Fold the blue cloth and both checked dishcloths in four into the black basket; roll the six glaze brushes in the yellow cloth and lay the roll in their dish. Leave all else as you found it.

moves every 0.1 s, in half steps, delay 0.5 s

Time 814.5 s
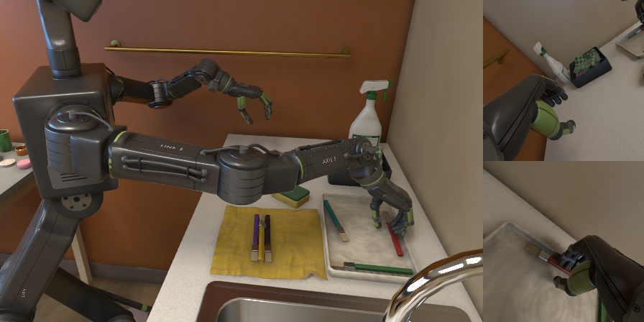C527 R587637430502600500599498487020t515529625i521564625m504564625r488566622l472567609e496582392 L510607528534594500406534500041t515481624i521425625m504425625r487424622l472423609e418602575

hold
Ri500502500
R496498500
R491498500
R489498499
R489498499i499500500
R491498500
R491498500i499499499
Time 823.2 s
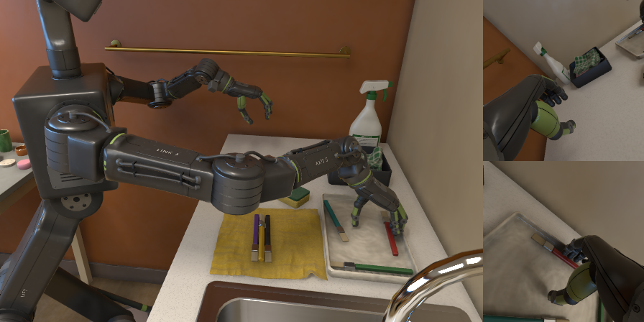C527 R579637431500600499599500487074t515502624i521591625m504592625r488591622l473590609e494583385 L510607528534594500406534500041t515481624i521425625m504425625r487424622l472423609e418602575

R494502499
R491502500
R490502502
R491502500
R491502500m500498500
R491502500i499499499
hold
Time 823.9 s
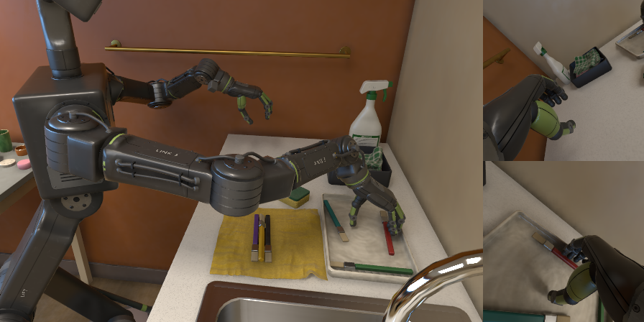C527 R578637431500600500599500487073t515502624i521591626m504591625r488591622l473590609e494583384 L510607528534594500406534500041t515481624i521425625m504425625r487424622l472423609e418602575

hold
hold
R496494498i500500501m499498501
R496492498t500503501i500497501r500495500l500499500
R501490498502502501500t501507501i500495501m500499500r500498500l500498500
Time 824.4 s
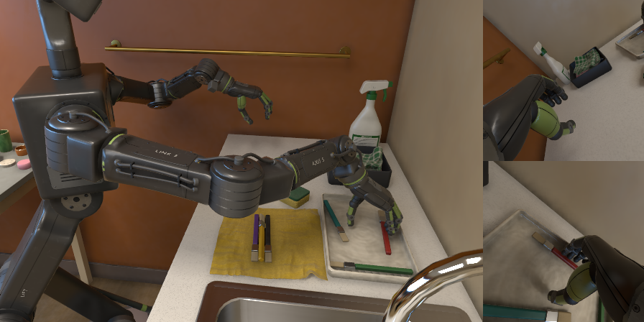C527 R576637431500600500599500487073t515502624i521591625m504591625r488591622l473590609e493583383 L510607528534594500406534500041t515481624i521425625m504425625r487424622l472423609e418602575

R504490497502504501500t501510500i500493500m500499499r500496500l499499500
R505492498t500503500i500498500m500496500
R505496498500502500500t500501500i500499500m500497500r500495500l499500499
R507496499501502503500t500506500i500496500m500495500l499500499
R506496501501502503500t500504500m500495500r500495500l499502499
R505498498m500495500l499504498
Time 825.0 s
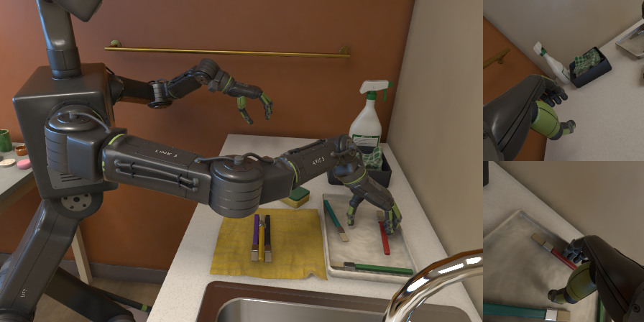C527 R576637431499600500599501487068t515505625i521587626m504589626r488588622l474586610e494582383 L510607528534594500406534500041t515481624i521425625m504425625r487424622l472423609e418602575

R505498498500502500500t500502500m500499500r500495500l499498498
R505498498500502500500t500507499i500496499m500499499
R505496498500502500500t500504500i500495500m500495500r500495500l499498498
R505496498499504502500t500504500i500495500m500495500l499499499
R505498498t500503500i500496500m500496500r500494500l500496500
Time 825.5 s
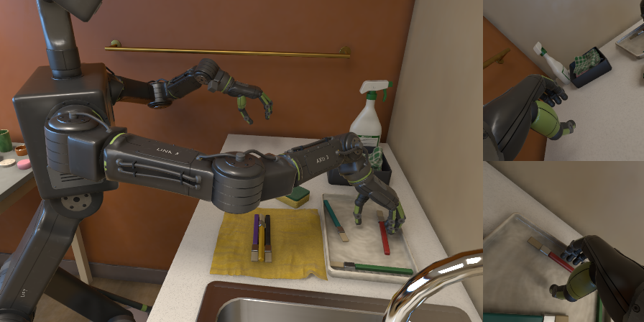C527 R578636431498600501599502484055t515513625i521582626m504584625r488583622l473582611e494582386 L510607528534594500406534500041t515481624i521425625m504425625r487424622l472423609e418602575

R504498500502502501500t500504500i500496500m500495500l500495500
R504498500502502501500t500504500i500495500r500495499l500495500
R505498498t500504500m500496500l500495500
R505498498500502500500t499504500i500495500m500495500r500495500l500495500
R505498498499502502500t499504500i500496500m500495500l500495500
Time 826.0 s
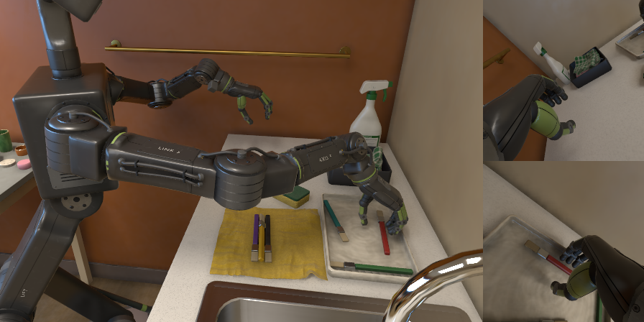C527 R581636430497600500598503482043t515519624i521576625m504577625r488576622l472579609e495582389 L510607528534594500406534500041t515481624i521425625m504425625r487424622l472423609e418602575

R505496498499502502500t500504500i501495500m500495500r500496500l500495500
R505496498t500504500m500495500l500497500
R504498500502502501500t500504499i500498500m500499500
Rt500501500m500498500
R498498499500502500500t500503499i500498500m500499500
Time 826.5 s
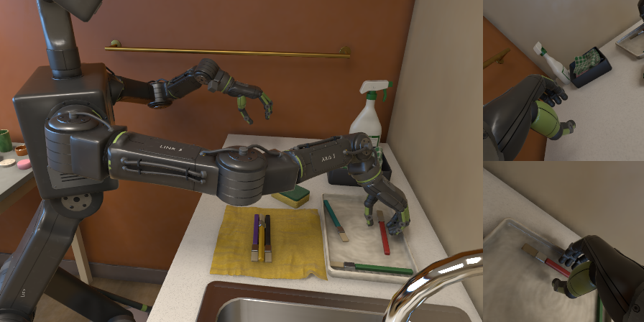C527 R583636430496600501598505480030t515524624i520569625m504571625r488569621l472571609e495582392 L510607528534594500406534500041t515481624i521425625m504425625r487424622l472423609e418602575

Rt500499500i500501500m500501500
Ri500501500m500499500
Ri500501500m500499500
R498500499m500499500
R498504499499498497500
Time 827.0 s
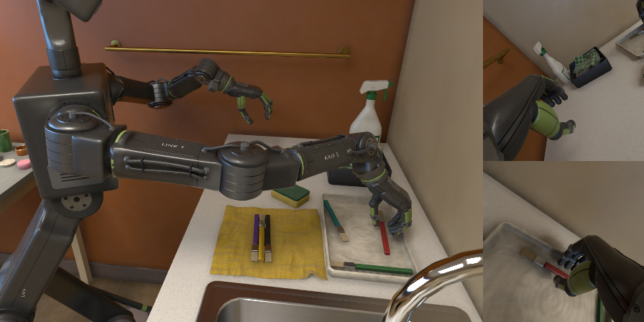C527 R585636430494600502597506479020t515530624i521564625m504566625r488565621l472567609e496582396 L510607528534594500406534500041t515481624i521425625m504425625r487424622l472423609e418602575

R497506501
R496506498
R496504498
R498504499
R498506499
R496506500
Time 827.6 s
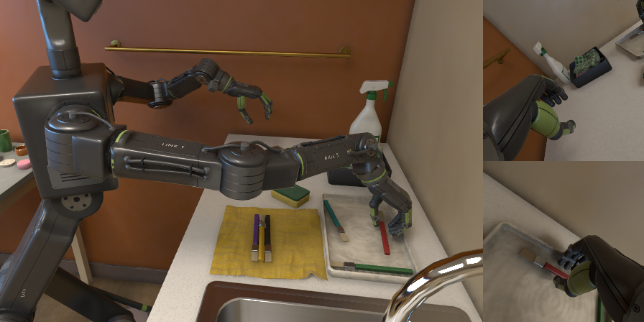C527 R585636430495600501597506478020t515529624i521564625m504564625r488565621l472567609e496582396 L510607528534594500406534500041t515481624i521425625m504425625r487424622l472423609e418602575

R498496499
R498494499m500502501
hold
Rm500502501
hold
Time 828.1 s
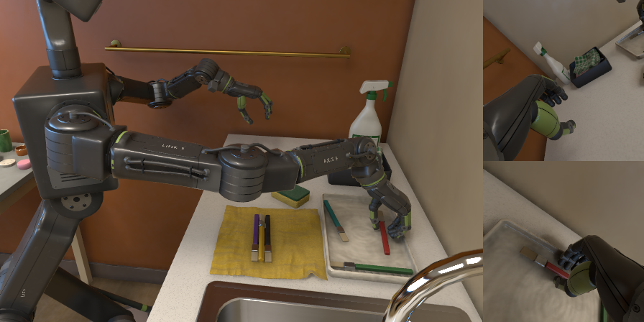C527 R585639430495600501598505479019t515529624i521564625m504563625r488565621l472567609e496583396 L510607528534594500406534500041t515481624i521425625m504425625r487424622l472423609e418602575

hold
Rm500502500
R494498499
R491498500501500503500
R488498501
R488498501500500500500m500499500
R489500499
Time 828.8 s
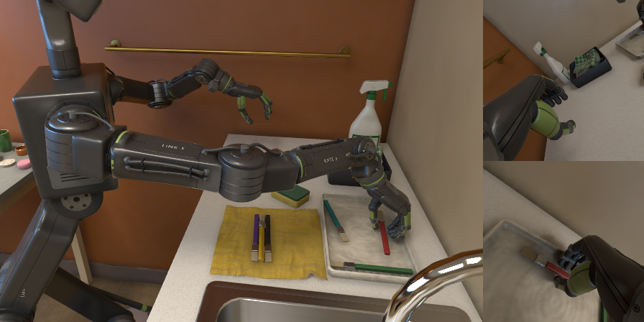C527 R585639430495600501598505479020t515529624i521564625m504564625r488565621l472567609e496583396 L510607528534594500406534500041t515481624i521425625m504425625r487424622l472423609e418602575

R491500500
R491500500
R493502501
R496504500
R496498498
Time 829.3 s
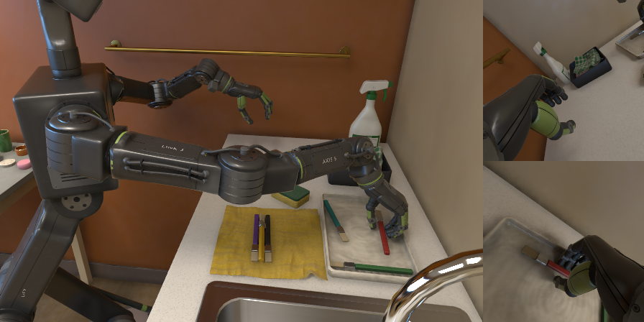C527 R583639431495600501598506479020t515529624i521564625m504565625r488565621l472567609e496583395 L510607528534594500406534500041t515481624i521425625m504425625r487424622l472423609e418602575

R496498500
hold
hold
hold
hold
hold
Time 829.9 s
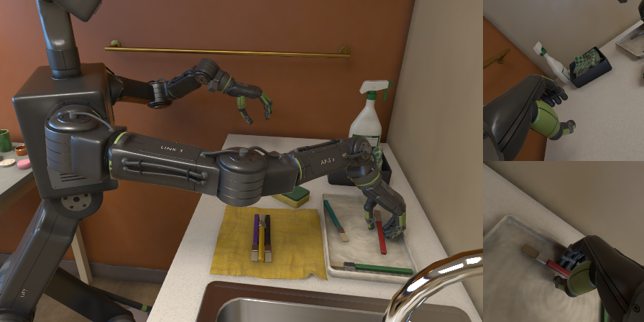C527 R582639431495600501598506479020t515529624i521564625m504564625r488565621l472567609e495584393 L510607528534594500406534500041t515481624i521425625m504425625r487424622l472423609e418602575

hold
Rt500504500i500496500m500496500r500496500l500496500
Rt500503500i500498500m500499500
Rt501508498i500496499m500498499
Rt501510497i500495498m500497498
Rm500496499
Ri500496499r500496500l500496500
Rm500498500
R496498498r500496500
Rt500506498i499496499r500499500l500498500
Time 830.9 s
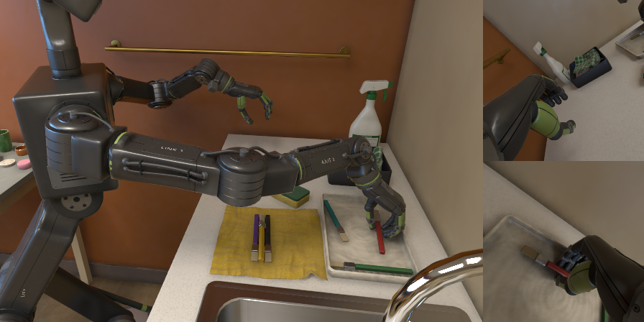C527 R582639431494600501598506479011t516535623i521561625m504562625r488561621l473563609e495584393 L510607528534594500406534500041t515481624i521425625m504425625r487424622l472423609e418602575

Rr500499500
R498500499
Ri500495499r500498499
hold
Ri500496499m500498500
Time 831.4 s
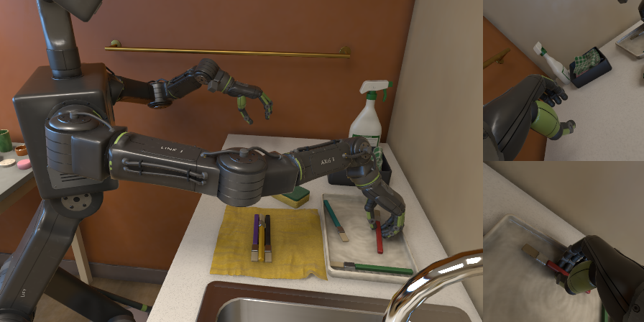C527 R582639431494600501598506479008t516536623i521560625m504560625r488558622l473559609e495584393 L510607528534594500406534500041t515481624i521425625m504425625r487424622l472423609e418602575

R496500500t500507498r500499500
hold
hold
hold
hold
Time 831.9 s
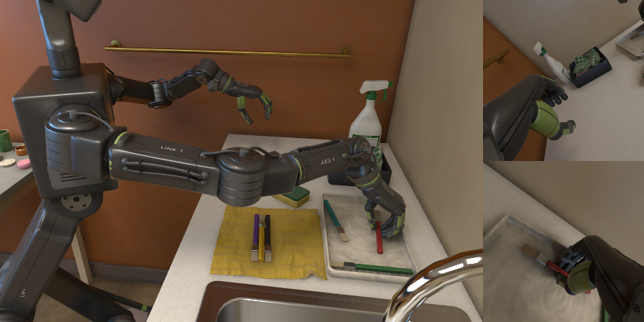C527 R582639431495600501598506479008t516536623i521559625m504560625r487558622l473558609e495584393 L510607528534594500406534500041t515481624i521425625m504425625r487424622l472423609e418602575

R496498498
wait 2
R498492499
R498488499
R497486501
R496484500
R496484498
R498486499t499507498i500495498m500498498l500499500
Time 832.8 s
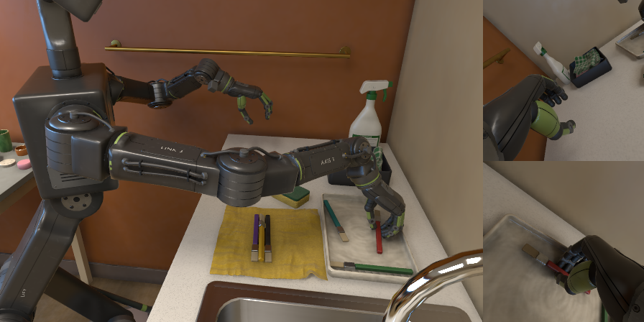C527 R582639431494600501598506479008t516536623i521559625m504559625r487558622l473558609e495584393 L510607528534594500406534500041t515481624i521425625m504425625r487424622l472423609e418602575

R498490499
hold
hold
hold
R489478499500498500500
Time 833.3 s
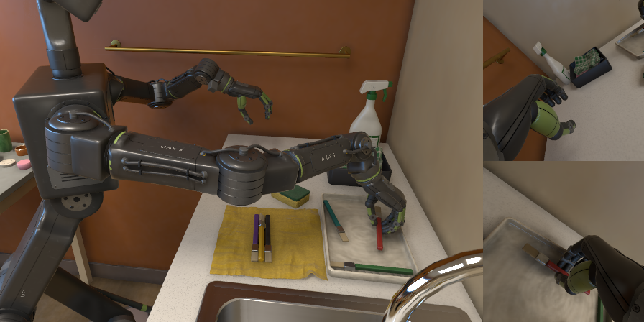C527 R582636431494600501598506479008t516536623i521559625m504559625r487558622l473558609e496582393 L510607528534594500406534500041t515481624i521425625m504425625r487424622l472423609e418602575

R479462497501496498500
R473464496501496498500
R467474495500496500500
R462480495500496500500
R458484495500496500500
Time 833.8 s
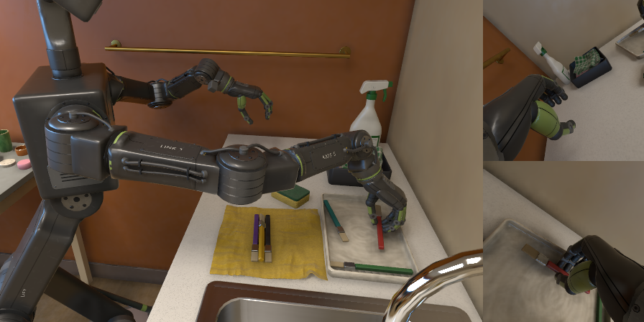C527 R582635431494600501598506479008t515536623i521559624m504559624r487558622l473557609e496582393 L510607528534594500406534500041t515481624i521425625m504425625r487424622l472423609e418602575

R454488494500496500500
R452492493500496500500
R454494494499496502500e487494467
R453496495499496502500e488490470
R455496496500496500500e487500472
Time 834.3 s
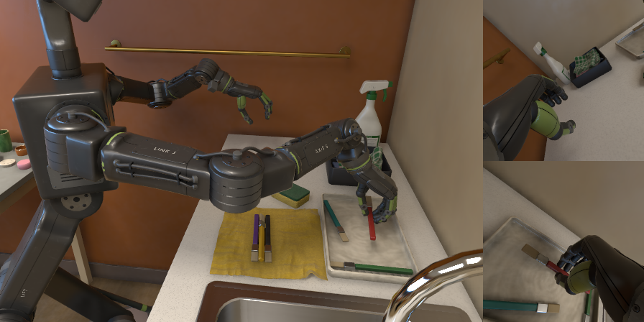C527 R574628430495600501598505483008t515536623i521559624m504559624r487558622l473557609e494580383 L510607528534594500406534500041t515481624i521425625m504425625r487424622l472423609e418602575

R456498495500496500500t499508498i500496499m501499500r500498499e485504471
R457496493500496500500e485498471
R454498494499496502500
R454496494
R456498495500496500500m500497500
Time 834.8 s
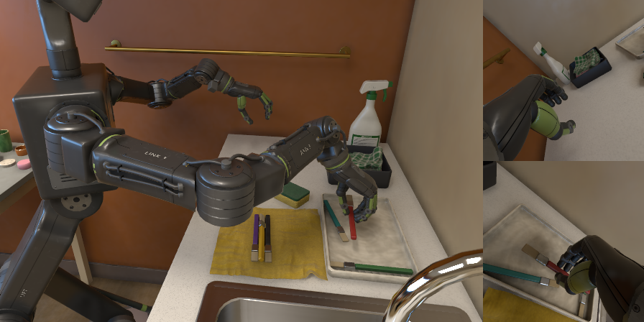C527 R561627428495600500599505486008t515536623i521559624m504559624r487558622l473557609e490578372 L510607528534594500406534500041t515481624i521425625m504425625r487424622l472423609e418602575

R456498495500496500500t501503499i500498500l500499500
R456498495500496500500t501496503i500501502m499498501r500496501l500496500
R472498498i500500502m499497501
Rt500498502i500498501m500496500r500496500
R497498501t500503501i500495500m500495500
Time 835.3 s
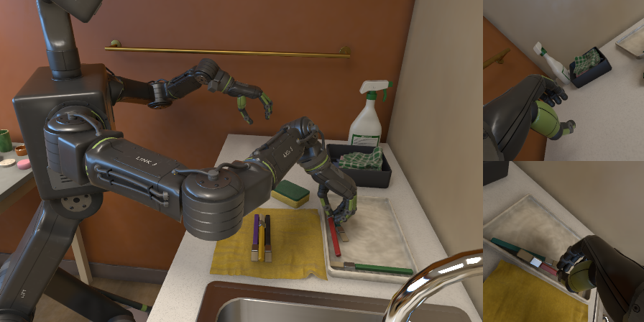C527 R550627426495600500599505489000t514543621i521556624m505558624r487556621l473557609e486579364 L510607528534594500406534500041t515481624i521425625m504425625r487424622l472423609e418602575

Rt500501500i500498500m500499500
Rt500504499i500497499m500499499
Rt500501499i500502500m500499498
Rt499487502i500517503m501491490r501494495l501498499
Rt500475504i500534503m502487472r503484479l506489490
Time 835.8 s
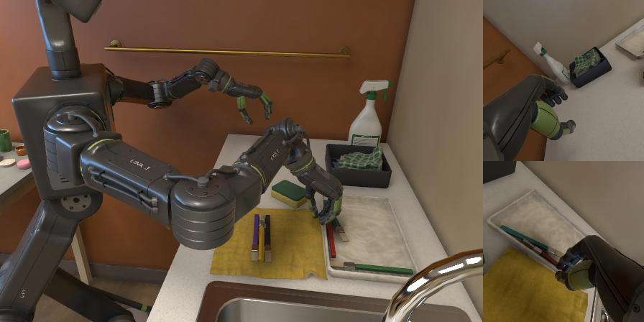C527 R543627425495600500600505492000t515540624i521555626m504554625r487552622l473553609e483579359 L510607528534594500406534500041t515481624i521425625m504425625r487424622l472423609e418602574

Rt501456501i497543499m502492459r503485459l509482471
Rt501464498i495530497m501500466r501495457l505488459
Rt500472495i495519495r500505470l501498467
Rl499503482
Rm500502496
Rr500500499l500500498
